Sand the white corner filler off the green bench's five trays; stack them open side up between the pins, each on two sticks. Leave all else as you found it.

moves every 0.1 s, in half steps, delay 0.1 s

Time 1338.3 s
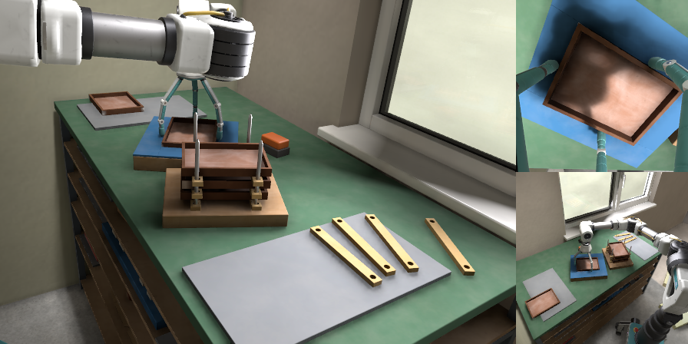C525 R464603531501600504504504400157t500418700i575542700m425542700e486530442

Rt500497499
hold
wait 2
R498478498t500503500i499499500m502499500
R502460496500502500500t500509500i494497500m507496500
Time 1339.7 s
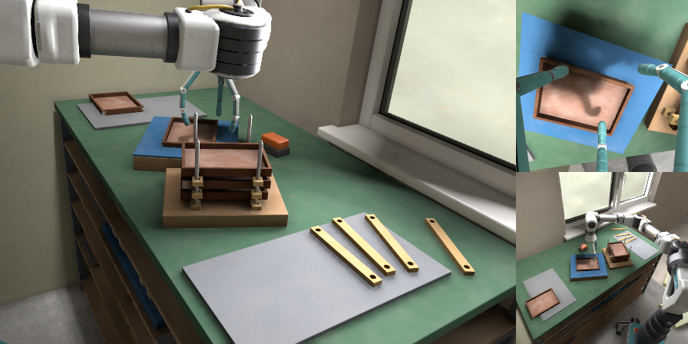C525 R479592520500600501481501402114t500439700i556532699m445532699e491525431

Rt500505500i496497500m505497500
Ri496498500m503498500
Rt500504500i496498500m504498500
Rt500508499i489494499m511494499
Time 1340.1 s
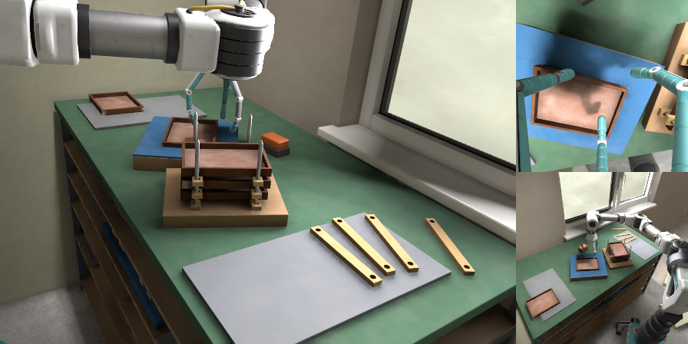C525 R481592519500600501479501402095t500447700i548527700m454527699e491525430

Rt500499500i499499500m499500500 B499499504
Rt500497500m496502500 B498497515
Rm494503501 B496495532
B493492547
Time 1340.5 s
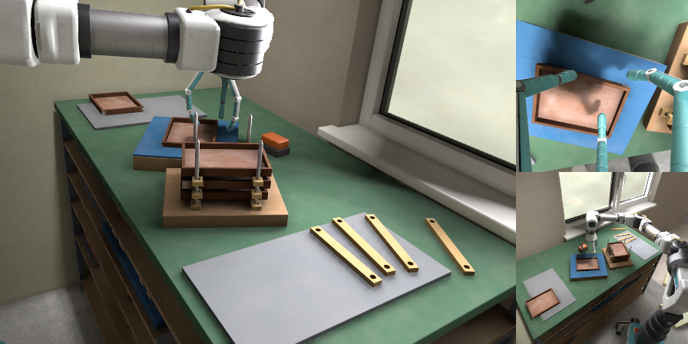C525 R479592520500600501480501402089t500449699i544525699m456525699e491525432

B491490559
B490488567
B490488570
B491488568
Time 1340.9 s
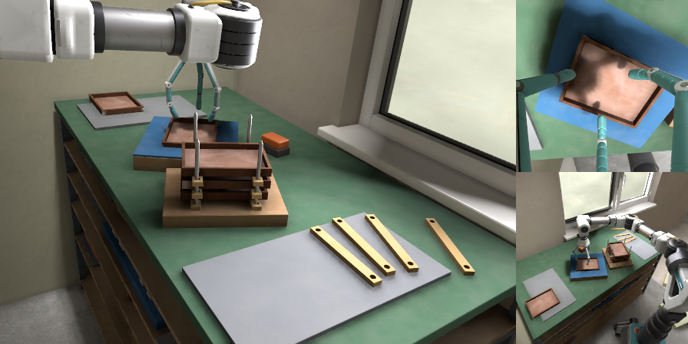C525 R462592536500600501497501400092t500448699i545526699m454526700e488525450

B492489561
B493491551
B495494537
B497497520
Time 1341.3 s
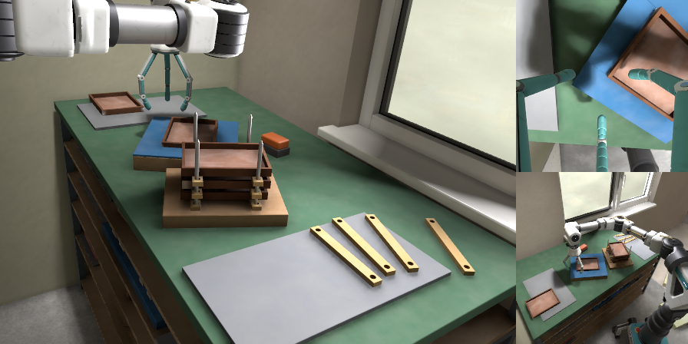C525 R441592550500600500515500401092t500448699i545526699m454526700e482525470

hold
hold
hold
hold
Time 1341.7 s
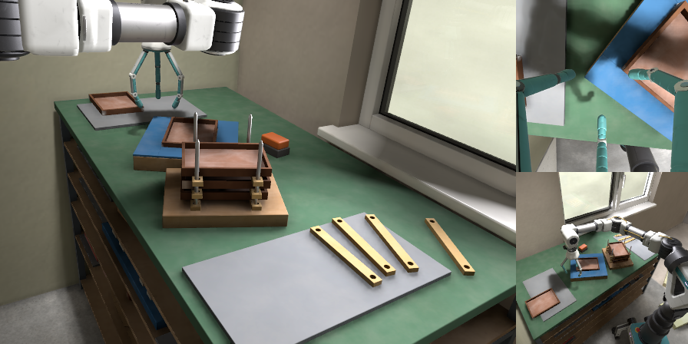C525 R436592552500600500518500402092t500448699i545526699m454526700e480525474

R516498495500506500500
R537498489500514500500
R569498482500524500500
R594498477500534500500
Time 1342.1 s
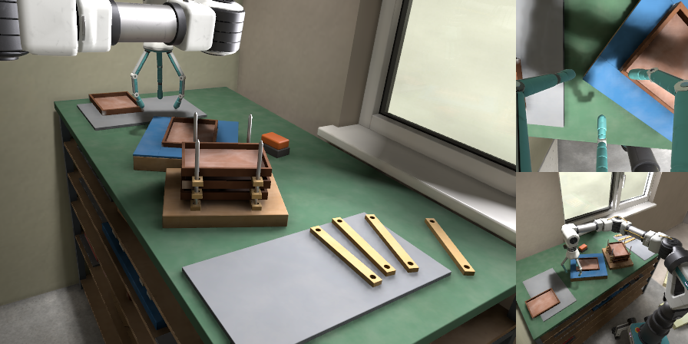C525 R439592551500600500516500401092t500448699i545526699m454526700e481525472

R614498474500540500500
R626498471500544500500
R632498468500546500500
R634498468500548500500
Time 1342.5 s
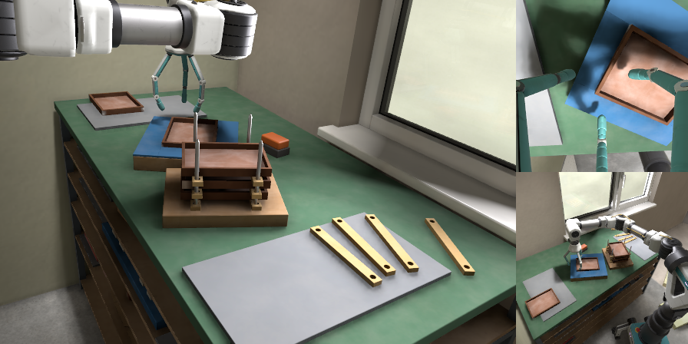C525 R456592547500600500495500400092t500448699i545526699m454526700e488525464

R634500468500548500500
R632500470500546498500
R632502470500546498500
R632502470500546498500
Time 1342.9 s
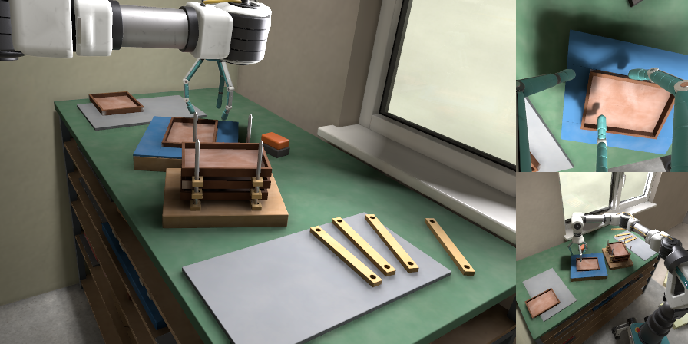C525 R478593543499600500468500405092t500448699i545526699m454526700e493525454

R632504468500548500500
R632508468502548500500
R624510469502544498500
R614512472500540498500
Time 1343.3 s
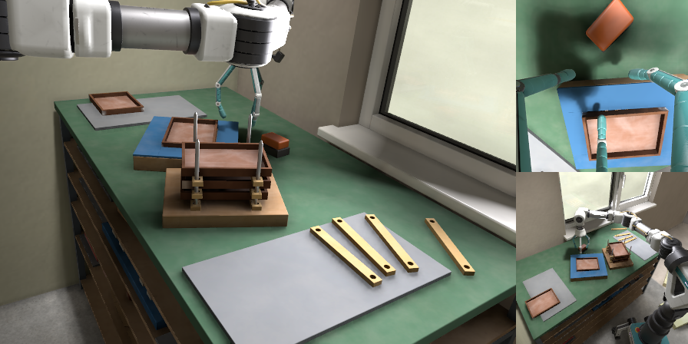C525 R500594538499600500444500417092t500448699i545526699m454526700e496525448

R590508478500532498500
R565506484500524498500
R537502489500514498500
hold
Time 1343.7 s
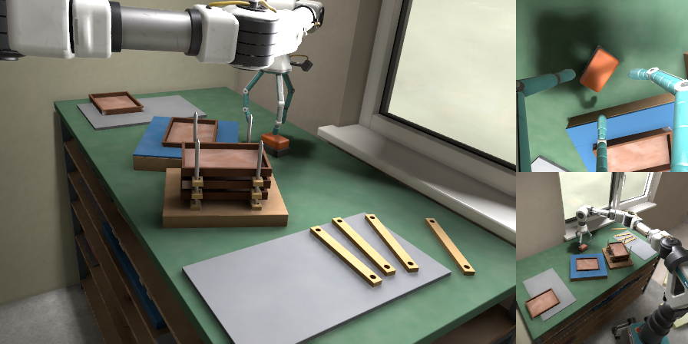C525 R517596534499600500429500430092t500448699i545526699m454526700e496525446

hold
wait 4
R496496498
hold
hold
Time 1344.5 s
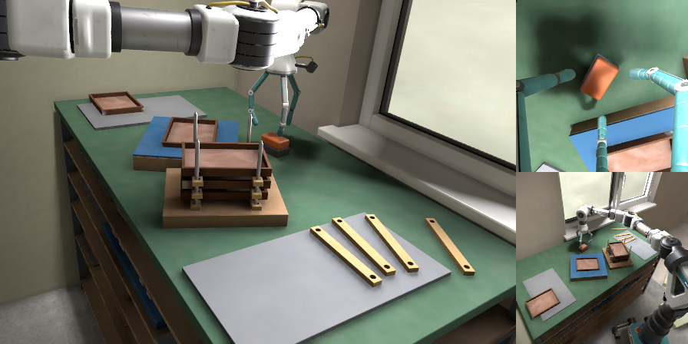C525 R520596534500600500427500432092t500448699i545526699m454526700e496525446

R494510497502502500500
R491526495
R493550493500502500500e498510502
R495564494
R496566496
